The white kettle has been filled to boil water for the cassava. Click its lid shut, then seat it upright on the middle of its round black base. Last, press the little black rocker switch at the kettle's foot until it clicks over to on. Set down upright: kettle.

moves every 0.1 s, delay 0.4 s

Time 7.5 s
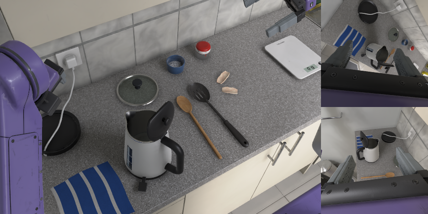C552 R562627418417547471459482589094e664644389 L447623349485585551552463577094e460638264

hold
R500497500 L500497500
R500490500e500491500 L500490500e500491500
R500481500e500481500 L500481500e500481500
R500471500e500472500 L500471500e501472500
R501467499e499469500 L500467499e501468501
R501466499e498469500 L500466499e502467502
R500470500e499471500 L500470500e501471501
R500478500e502475500 L500478500e498477498
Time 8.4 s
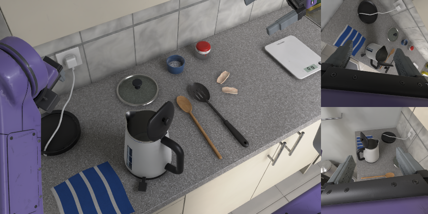C552 R561626418417547471458482589094e664641389 L447621349485585551552463577094e460635264

hold
R500496500 L500496500
hold
hold
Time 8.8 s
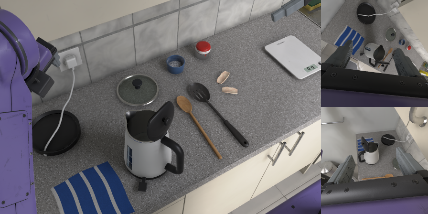C552 R562614418417547471458482589094e664632389 L447610349485585551552463577094e461625264

hold
R495507494500501498494
R489515487500502495483
R481528476499504491500
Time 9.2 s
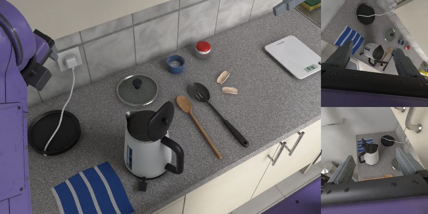C552 R562611418417547471459482589094e665628389 L447607349485585551552463577094e460622264

R474538468499505488488
R469545461499507486500
R466549458499508485487
R466550457499508484500
R466551457499508484488
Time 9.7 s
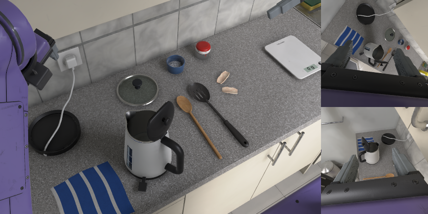C552 R559615415418550472459484590077e665628389 L447607349485585551552463577094e460622264

R466551458500508484500
R466551458500509485488
R466551458501509485500
R467550457501510485487
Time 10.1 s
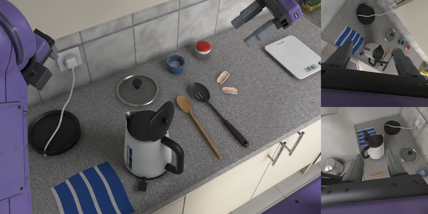C552 R549630403425562478465491593052e664626389 L447607349485585551552463577094e460622264

R467550457501510485500
R467550457501510486492
R467549459501510486500
R469546461501509487495e441475486
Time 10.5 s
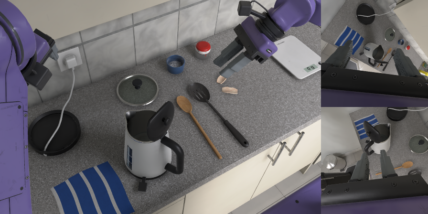C552 R539644391434573483471497596028e655620390 L447607349485585551552463577094e460622264

R475537468501508489500
R482528476501506492500
R489516486
hold
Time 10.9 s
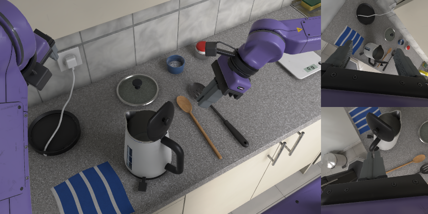C552 R527662376447584491483500599004e640611388 L447607349485585551552463577094e460622264

hold
hold
hold
R500500499
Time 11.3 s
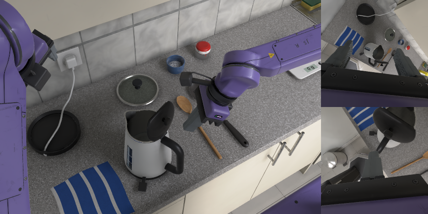C552 R520673367456590496490500600000e625606384 L446607349485585551552463577094e460622264

R497502502
R491505507
R482509515
R472513523
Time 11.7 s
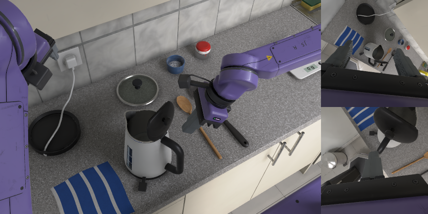C552 R520673367456590496491500600000e624606384 L447607349485585551552463577094e460622264

R464512528
R460509530
R457507530
R457507528
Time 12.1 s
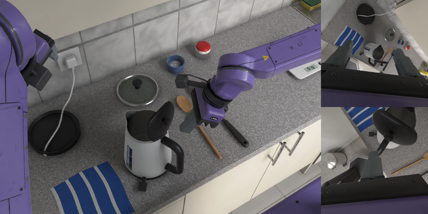C552 R517675368456590496491500600000e622607385 L447607349485585551552463577094e460622264

R457511526
R460515524
R465519521
R473521518
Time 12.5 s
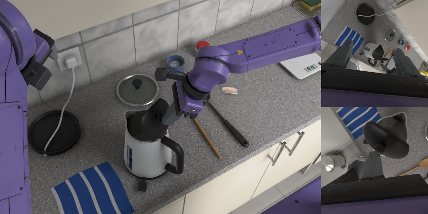C552 R506678377457590495490500600000e612612387 L447607349485585551552463577094e460622264

R483521513
R491519508e490510499
R497515504
hold
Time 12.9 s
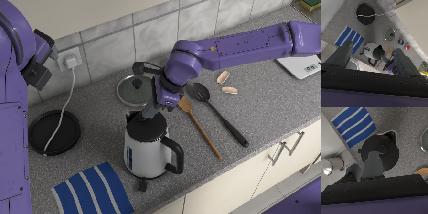C552 R493682385457590495490501600000e599620387 L447607349485585551552463577094e460622264

R500501501
R500492501
R509482502500500499513
R525472503
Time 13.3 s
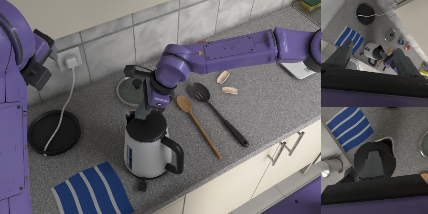C552 R488688388456590495491500600000e595624386 L447607349485585551552463577094e460622264

R544468503500500500516
R559471502
R566474503500500500516
R568478504
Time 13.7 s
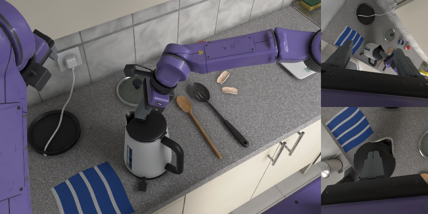C552 R488687389456590496491500600013e595623386 L446607349485585551552463577094e460622264

R567479505500500499515e567485502
R565480504e565489499
R557482503499500499506e557493497
R546486502
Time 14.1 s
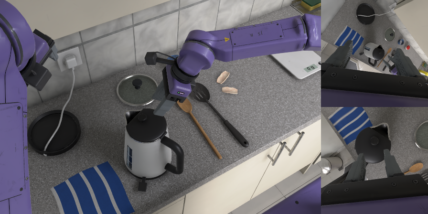C552 R504677390456589496491500600045e611616389 L447607349485585551552463577094e460622264

R531492501
R516496501
hold
hold
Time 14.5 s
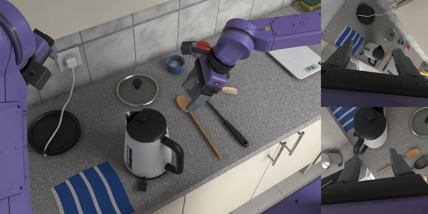C552 R524670391455589497491499600066e632612389 L447607349485585551552463577094e460622264

hold
R501499500
hold
L500502501499500501500
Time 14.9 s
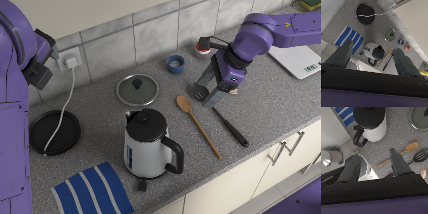C552 R532668392456590496491500600066e639612389 L447607349485585551552463577094e460622264

L497509504496498504500
L494520509492497509500
L490532514487495514500
L487543517482494520500
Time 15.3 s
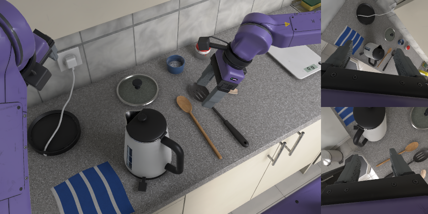C552 R532668392456590496491500600066e639612389 L447607349485585551552463577094e460622264

L484552519477494526500
L482559519473495533500e501497522
L481563518470497538500e501498526
L482566517468501544500e502499529
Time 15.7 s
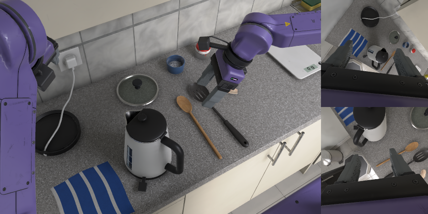C552 R532668391456590496491500600066e639612389 L445612351477586545552472580094e460621265

L485566516466506548500e503498530
L492565515466511550500e504499532
L499561515469515551500e505500533
L502557515479517551500
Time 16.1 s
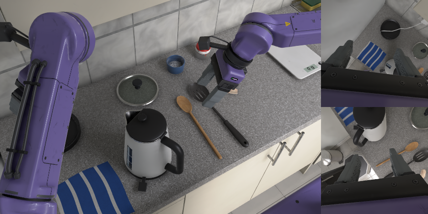C552 R532668392456590496491500600066e639612389 L440630357448583519550511586094e461620271

L502551515494518548500
L505547515507523543500e504505528
L512546514515530536500e504506526
L522548512516538527500e505505524
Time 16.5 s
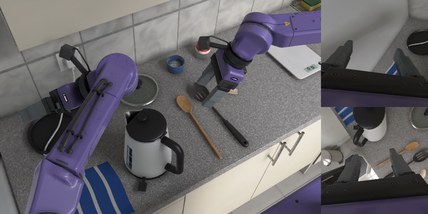C552 R532668392456590496491500600066e639612389 L436650362412548500535564568094e462620281

L533552508515543518500e505506523
L541555502511546508500e505506520
L547556494508546500500e505506519
L549555486504544493500e505506517
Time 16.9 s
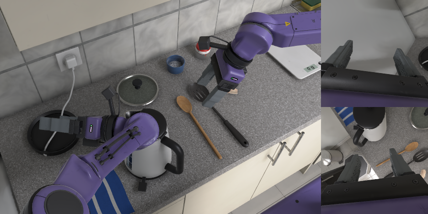C552 R532668392456590496491500600066e639612389 L437666367402500521513577562094e463621290

L549552480502541488500e505505517
L546547476499536484500e505505514
L541540475498531482500e504504512
L534532476497526482500e504503509
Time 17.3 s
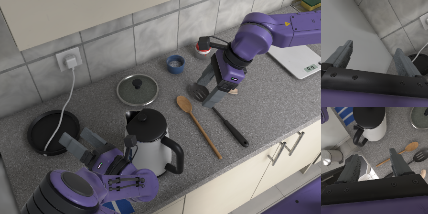C552 R532668392456590496491500600066e639612389 L448683368424480561532571563094e465623297

L527524479498520483500e503502507
L520517483498515486500e503501506
L513511489499509490500
L507506494499505495500
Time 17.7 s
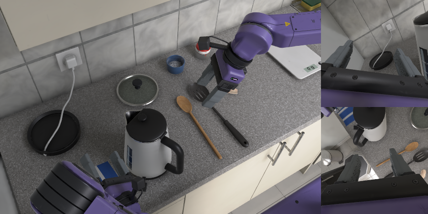C552 R532668392456590496491500600066e639612389 L463699361453488588565563543094e466625302

L503502498
hold
hold
hold
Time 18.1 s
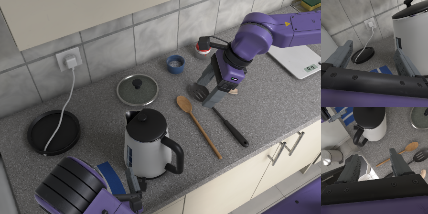C552 R532668392456590496491500600066e639612389 L471705355470497595581551527094e467625304

L506500503500504501500
L523502510500514503500e501502504
L547506517499529506500e502504507
L572510518499544511500e503506510
